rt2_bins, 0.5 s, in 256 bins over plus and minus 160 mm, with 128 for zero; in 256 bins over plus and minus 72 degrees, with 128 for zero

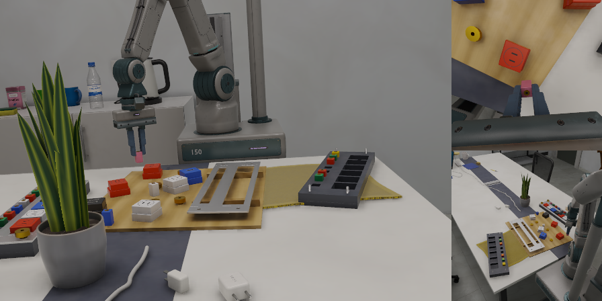R 344 -215 77, 0 0 -100, 49 -87 0, 17. Base. Camera 1643 88 355, -97 -4 -22, -3 100 -7

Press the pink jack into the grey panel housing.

0 172 205 143 128 128 110 255 128 128 128
